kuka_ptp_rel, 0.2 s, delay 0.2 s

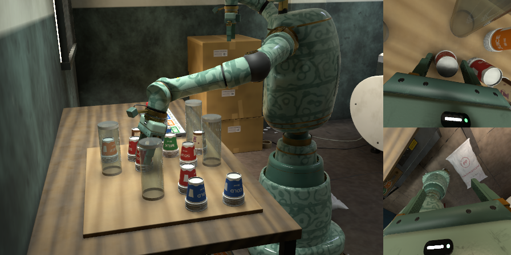R joints 146 63 -103 126 -101 125 -159, 350 -263 327, 0 0 -100, 0 -100 0, 110. L joints 63 83 -67 74 96 -69 54, 465 672 53, 26 23 -94, 65 -76 -1, 69. Torso joints 274. Base. Camera 22 1720 519, 25 -92 -31, -97 -26 -2

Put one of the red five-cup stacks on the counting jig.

R: PTP_REL {A1 -0.04, A2 -0.09, A3 0.01, A4 -0.05, A5 0.02, A6 -0.04, A7 0.05}
L: PTP_REL {A1 -0.05, A2 -0.15, A3 -0.01, A4 -0.25, A5 0.01, A6 0.10, A7 -0.15}
